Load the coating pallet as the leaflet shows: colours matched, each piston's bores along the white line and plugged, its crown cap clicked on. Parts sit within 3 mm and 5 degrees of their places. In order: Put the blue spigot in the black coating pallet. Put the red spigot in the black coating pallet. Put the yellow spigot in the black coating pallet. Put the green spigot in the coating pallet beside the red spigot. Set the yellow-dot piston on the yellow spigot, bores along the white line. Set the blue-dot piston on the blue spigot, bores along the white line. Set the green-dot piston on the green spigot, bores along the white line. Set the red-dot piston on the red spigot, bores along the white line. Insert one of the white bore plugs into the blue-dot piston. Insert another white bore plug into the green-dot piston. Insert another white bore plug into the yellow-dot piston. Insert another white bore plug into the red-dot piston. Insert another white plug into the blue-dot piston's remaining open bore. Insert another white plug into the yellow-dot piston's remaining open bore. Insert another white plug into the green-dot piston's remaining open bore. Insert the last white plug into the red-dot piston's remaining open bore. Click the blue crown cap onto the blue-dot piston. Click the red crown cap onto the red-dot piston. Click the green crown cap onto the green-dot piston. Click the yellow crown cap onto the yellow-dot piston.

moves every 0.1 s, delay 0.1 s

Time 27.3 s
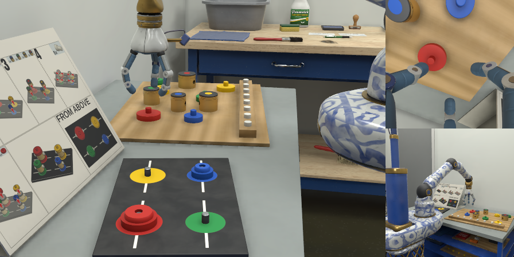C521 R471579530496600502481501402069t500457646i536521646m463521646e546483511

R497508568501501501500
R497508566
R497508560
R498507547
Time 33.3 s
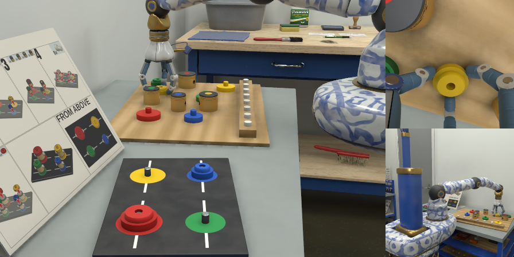C521 R473598598500600499480500402050t500469647i529517646m471517646e543520561

Rt500501500i501500500m500499500
Rt500505498i494496498m506496498
Rt500510496i487492495m513492495
Rt500513495i483490494m517490494
hold
Rm515491494
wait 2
R500488500
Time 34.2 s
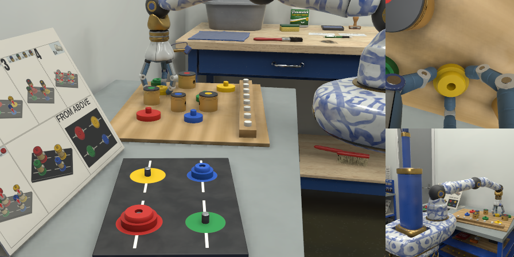C521 R473598598500600499480500402046t500471646i528516646m473516646e543520561

R500476497
R501468483
R501466467
R501472451500499500500
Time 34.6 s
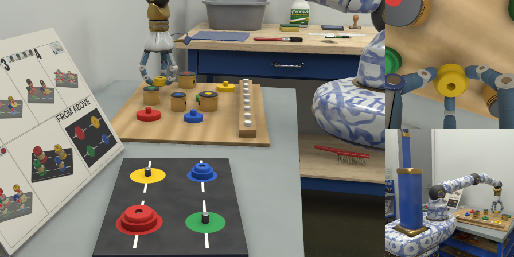C521 R473589594500600500480500402046t500471646i528516646m473516646e544513559

R501481440
R502489435
R502492433
R502495433
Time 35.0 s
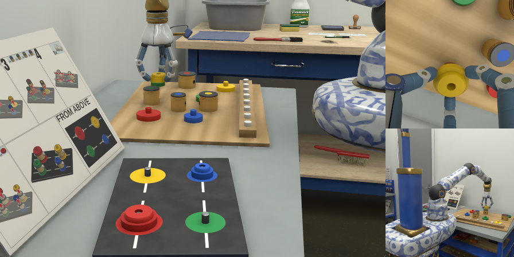C521 R474581569500600500481500402046t500471646i528516646m473516646e547493548

R501496432
R501497433
R501498434
R502499433
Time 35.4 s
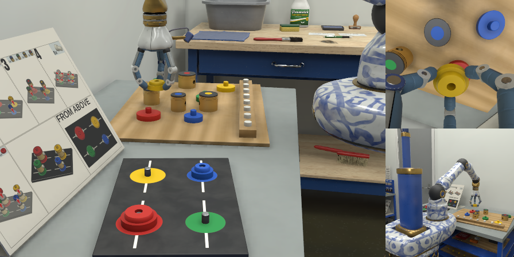C521 R474580540500600500481500402046t500471646i528516646m473516646e548484535

R502500433
R501501433500500500500
R501501434
R501502433
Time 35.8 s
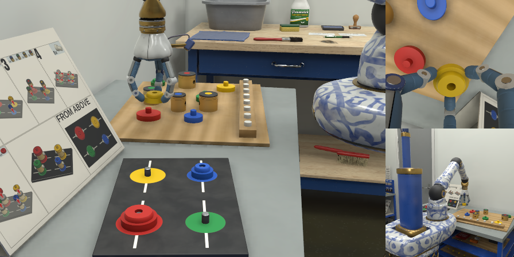C521 R475580512500600500481500402046t500471646i528516646m473516646e548482522

R501502433
R501504434
R502505434
R502506434
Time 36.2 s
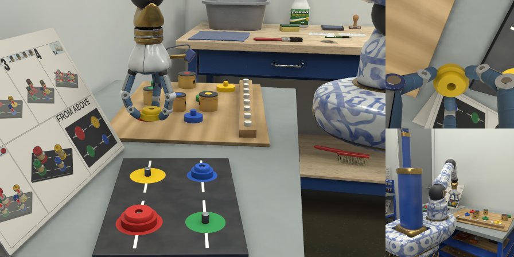C521 R475582484500600500481500402046t500471646i528516646m473516646e546484509

R501507435
R501510438
R501512445
R501514460
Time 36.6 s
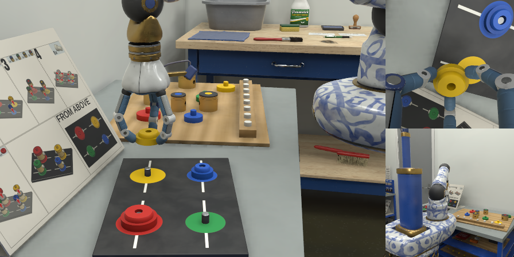C521 R476585457501600500481500402046t500471646i528516646m473516646e544493494

R500514475
R500509488
hold
R500500500
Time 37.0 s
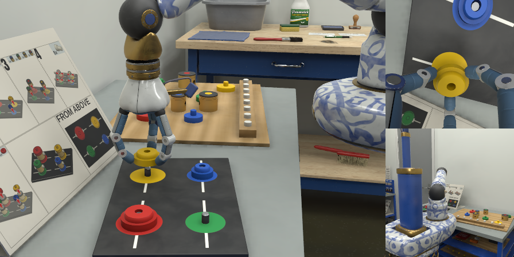C521 R476590448500600500481500402046t500471646i528516646m473516646e542501487

hold
hold
hold
R500501501
R500503502
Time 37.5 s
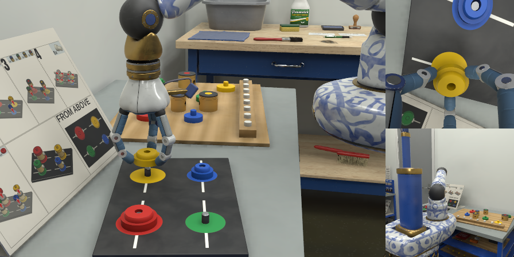C521 R476590448500600499481499402046t500471646i528516646m473516646e542501487

R500504502
R500504501
R500505501m516492494
R500506501
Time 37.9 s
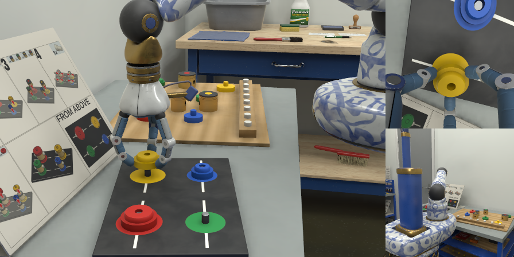C521 R476592448500600499481499402046t500471646i528516646m473516646e542501487

R500505500
R500505500
R501505500
R501505500
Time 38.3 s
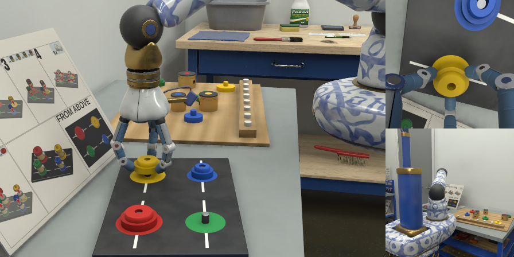C521 R476595448500600499481500402046t500471646i528516646m473516646e542502487

R500504500500501501500
R500505500
R500505500500500500500
R500505500
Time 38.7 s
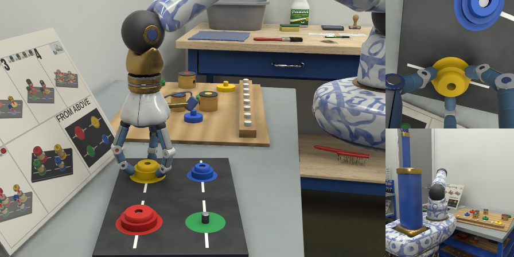C521 R476597448499600500480499402046t500471646i528516646m473516646e542503487

R500504500
hold
hold
Rt500506498i492495498m508495498
R501500501t500499500i499500500m501500500
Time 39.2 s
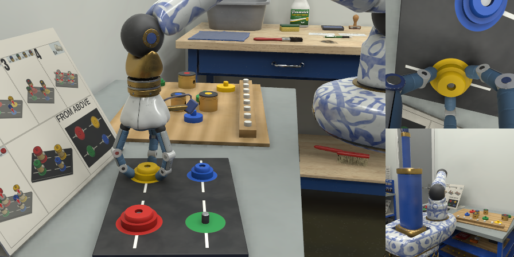C521 R476598448500600499481499402046t500471646i528516646m473516646e541504487

R501498501i501500500m499500500
R500496500t500499500i501501500m499501500
R500489500t500498500i502501500m499501500
R500479501t500497500i502501500m498501500
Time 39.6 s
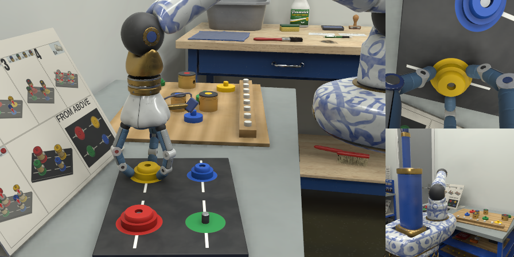C521 R476597448500600500481500402051t500469646i530517646m471518646e541504487

R499464506t500491500i506503500m494503500
R498454514501500500500i504502500
R495458533501500501500
R492470551
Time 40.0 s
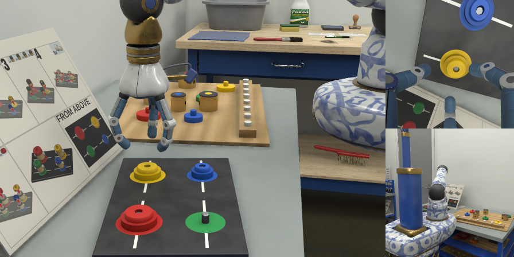C521 R476582452499600500481500402063t500461646i535520646m466520646e544496489

R491483563
R490491566501500500500
R490497567
R490501567501500501500
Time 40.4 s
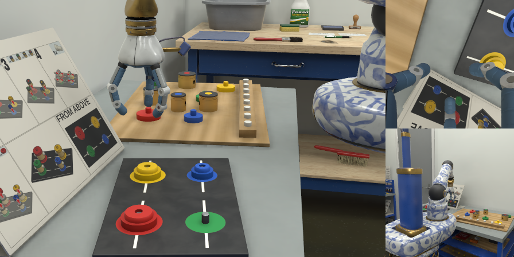C521 R471575479498600501481500402065t500460646i535520646m465521646e545487502

R490502567
R490503567
R490504566e496505526
R490505565501501501500
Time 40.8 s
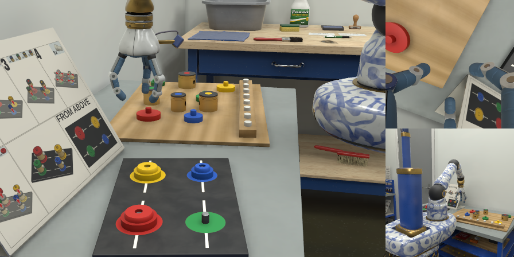C521 R467576507497600501481500402065t500460646i535520646m465521646e545485516

R490505566
R490505567501500501500
R490506567
R490506565
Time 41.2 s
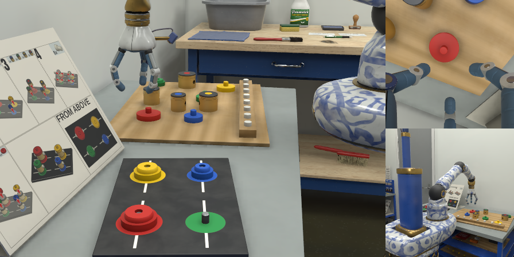C521 R463578535496600502480501402065t500460646i535520646m465521646e543490528

R491506561
R491507557501500501500
R493506545
R495504532
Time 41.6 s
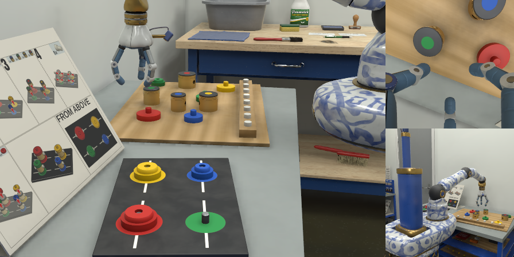C521 R459581560496600502480501402065t500460646i535520646m465521646e540501540

R497501517
hold
hold
R500500499
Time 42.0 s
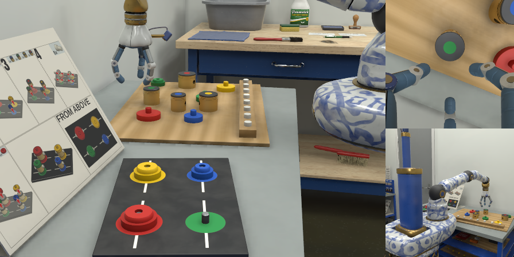C521 R458582566496600502480502402065t500460646i535520646m465521646e539507544

hold
B500494500
B500485500
B500473500
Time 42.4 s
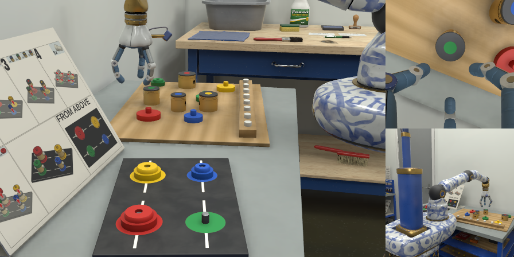C521 R458582567496600503480502402065t500460646i535520646m465521646e539507544

B500464500
B500455500
B500449500
B500445500
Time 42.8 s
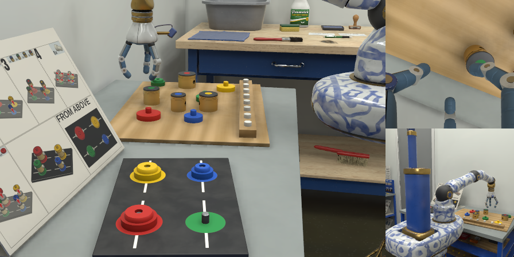C521 R462582583496600503480502402065t500460646i535520646m465521646e542507558

B500443500
B500443500
B500446500
B500452500
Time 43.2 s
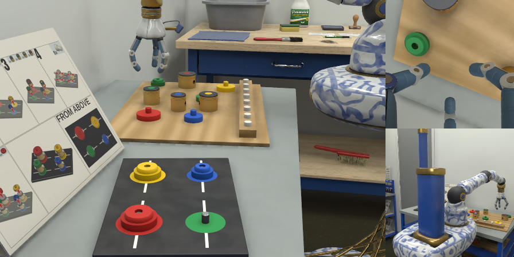C521 R466582607496600503480502402065t500460646i535520646m465521646e546507581

B500460501
B500469500
B500480500
hold
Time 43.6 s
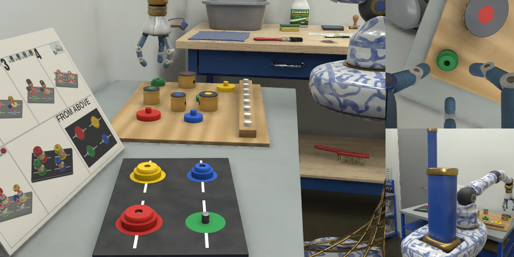C521 R469582622496600503480502402065t500460646i535520646m465521646e550507598

hold
hold
R500509500
R500518500
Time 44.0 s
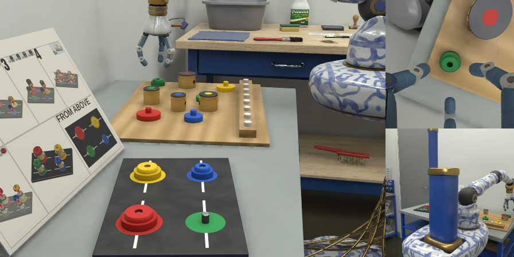C521 R469582622495600503481502402065t500460646i535520646m465521646e550507600

R500523499
R500521500
R501513500
R500504500
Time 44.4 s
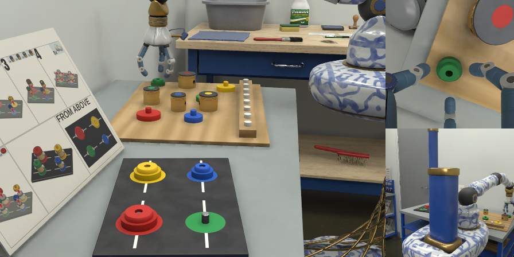C521 R469591622496600503481502402065t500460646i535520646m465521646e549510600

R500500500
hold
hold
R500502501
R500504501499500500500
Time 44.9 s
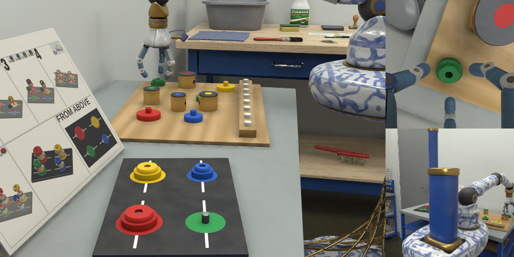C521 R469591622496600503480502402065t500460646i535520646m465521646e549511600

R500505502
R501505501
R501506500
R500506500
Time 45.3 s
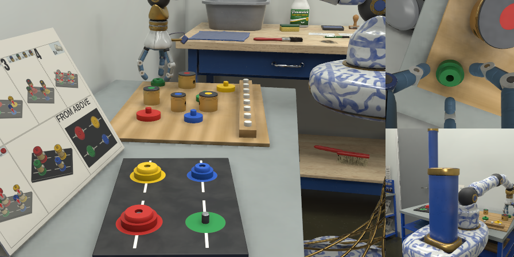C521 R469594623496600502480501402065t500460646i535520646m465521646e549512601

R499506500
R500505500
R500505500
R500505500
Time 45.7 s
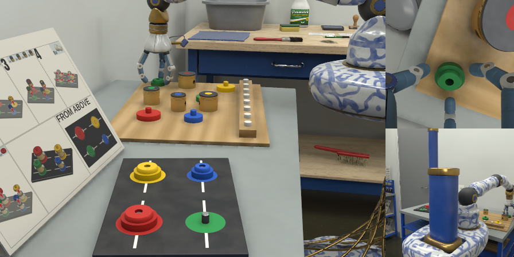C521 R469596623496600502480501402065t500460646i535520646m465521646e548514601

R500506500
R501505500
R501503500
R500500500
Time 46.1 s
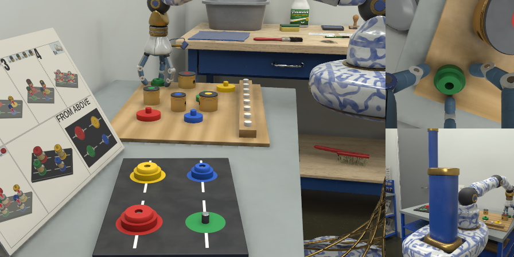C521 R469598623496600502480501402064t500460646i534520646m465521646e548515601

hold
Ri502501501
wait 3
R500500501t500504500i497498501m503497500
Ri496498500m504497500
